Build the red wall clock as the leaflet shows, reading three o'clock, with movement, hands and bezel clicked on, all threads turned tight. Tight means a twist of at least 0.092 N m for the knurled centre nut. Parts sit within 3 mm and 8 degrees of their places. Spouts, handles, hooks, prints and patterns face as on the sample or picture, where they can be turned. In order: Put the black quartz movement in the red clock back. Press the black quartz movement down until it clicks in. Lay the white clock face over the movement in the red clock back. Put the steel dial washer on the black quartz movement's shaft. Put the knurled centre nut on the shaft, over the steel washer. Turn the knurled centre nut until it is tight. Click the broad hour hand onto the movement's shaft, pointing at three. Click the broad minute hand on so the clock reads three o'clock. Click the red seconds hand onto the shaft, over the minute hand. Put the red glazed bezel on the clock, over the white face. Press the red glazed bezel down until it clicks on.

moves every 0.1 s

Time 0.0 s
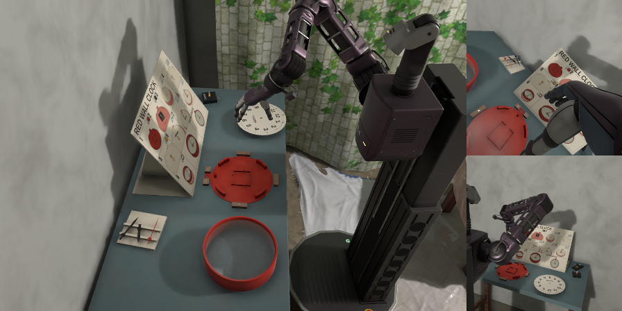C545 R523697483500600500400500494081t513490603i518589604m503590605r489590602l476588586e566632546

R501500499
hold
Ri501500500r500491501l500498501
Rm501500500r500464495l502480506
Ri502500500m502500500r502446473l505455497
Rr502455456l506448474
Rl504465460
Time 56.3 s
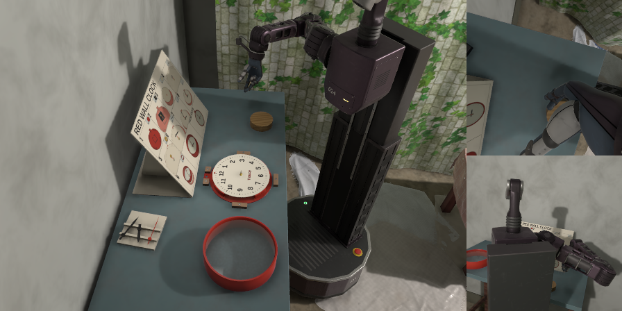C545 R516734576454555430531584545072t513489603i516588605m504561598r492534555l482532550e585699631

Rm501466462
hold
hold
Rm500499495
hold
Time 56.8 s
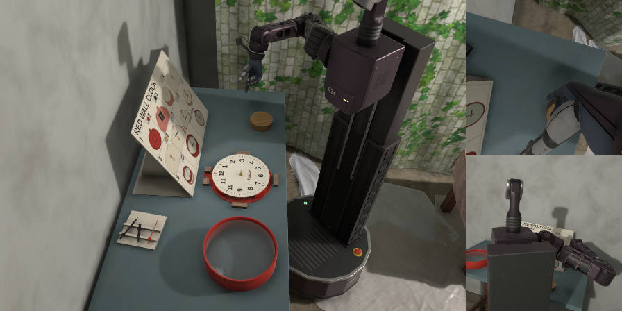C545 R516734576454555430531584545061t513490603i513589604m505537564r492534555l482532550e585699631

R499500499
R497500499501497501500
R493501499501494504500
R489502499501490506500
R486503500502487507500
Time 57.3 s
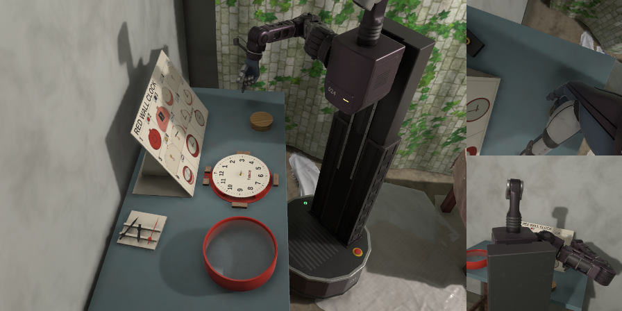C545 R513735576459553426520585549061t513490603i513589604m505537562r492534555l482532550e583699631

R483503500504483509500e492506499
R481503501505480512500e491509497
R478505502506477514500e490508497
R476506503508475515500e488507497
R475507505510473516500e487507497
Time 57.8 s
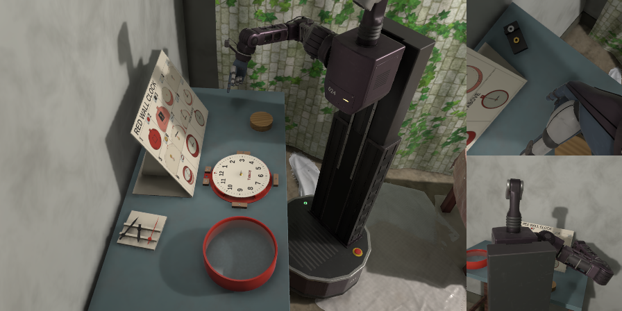C545 R502737577479554418478579558061t513490603i513589604m505537562r492534555l482532550e578703630

R475508506512472516500e486507497
R475510508514470517500e485506497
R474511510516469518500e485506496
R474511512518469518500e485506496
R475511513519470517500e485505496
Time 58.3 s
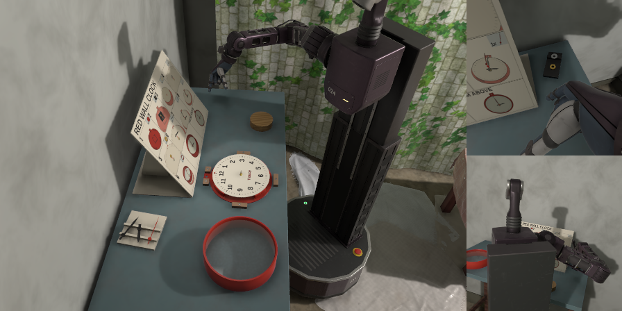C545 R490743582501570428430552550061t513490603i513589604m505537562r492534555l482532550e570706628

R476512515521470516500e485504496
R478512516522471515500e486503496
R479511517522473513500e487502496
R480509518522474512500e487502496
R481508517521476511500e488502496
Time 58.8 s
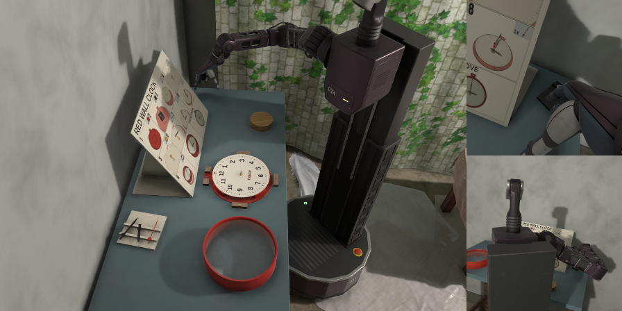C545 R478750593508593463403515517061t513490603i513589604m505537562r492534555l482532550e562707625

R484507516519479509500e490501497
R486506515518482508500e491500497
R488505513516485506500e492500497
R491503511513488505500e493500498
R493501508509491504500e495500499
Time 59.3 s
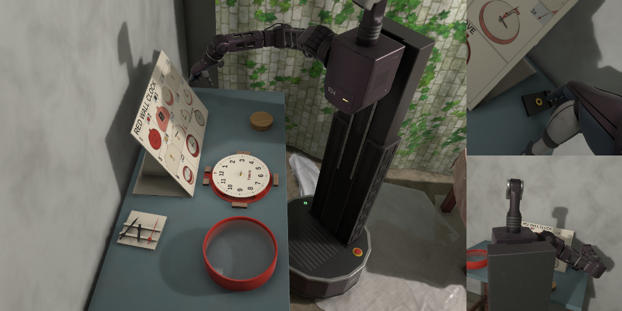C545 R470753602501600496401501486061t513490603i513589604m505537562r492534555l482532550e558707624

R496501505506494502500e497500499
hold
hold
hold
hold
R498500499t500506501i500494501
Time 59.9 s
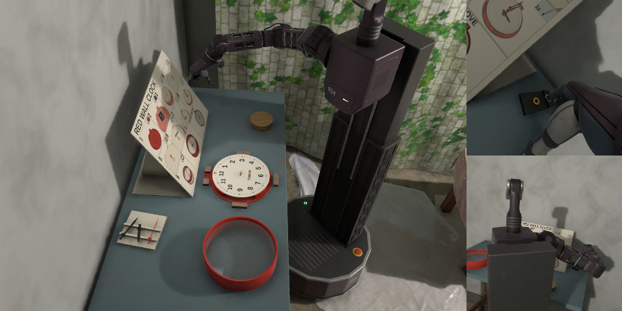C545 R469754603500600500402500482061t513490603i513589604m505537562r492534555l482532550e557708624

R496500499t500510498i500488496
R493501499t500512495i500488495
R490503500t500513488i500487486
R488503500t500511488i500490489
R487503500t500512491i500490493
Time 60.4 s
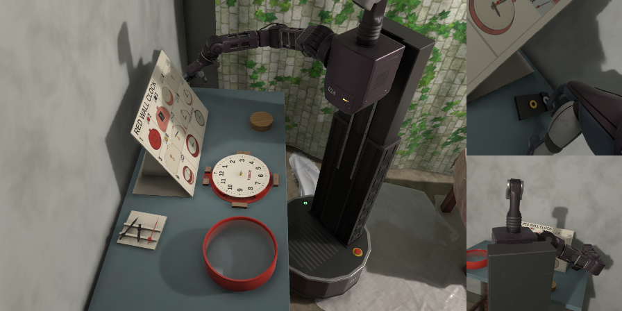C545 R465755604500600500402500482033t513507595i513569593m505537562r492534555l482532550e553706622

R487503500t501511496i501491498
R487503500t500506499i501495499r500500499
R486503500i500496500r500499500
R486504500t500501500r500500501
R486504500r500500501
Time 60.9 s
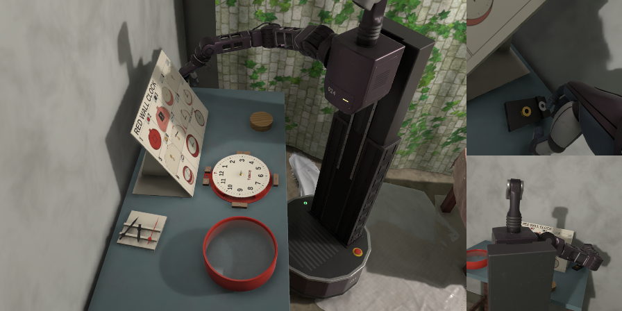C545 R456757604500600500402500482020t513517591i514561592m505537562r492534556l482532550e545705620

R487503500t501502500
R487503500t501508498i502491497m500500499r500500498l500501499
R487503500t500501500i500500499m500500501r500500499l500501500
R486503500i500501500
R487503500m500500501r500500501l500500501
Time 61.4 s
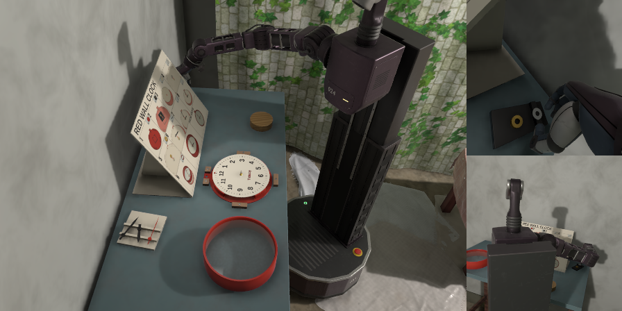C545 R449759605500600500402500482016t514519591i514559591m505536563r492534555l482533550e538704615

R488503500
R490503500
R493502500
R496501499
hold
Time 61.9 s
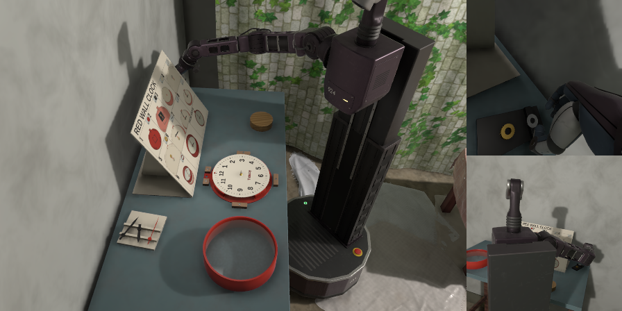C545 R444761605500600500402500482017t514518591i514560591m505537563r492534556l482533550e532706610

R501499499501500500500
R501499499
hold
hold
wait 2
R502499500
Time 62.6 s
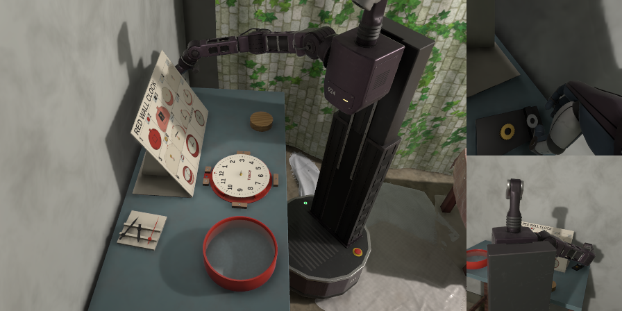C545 R444761605500600500402500482017t514518591i514560591m505537563r492534556l482533550e532706609

R502498500
hold
hold
hold
R501504498
R500508498
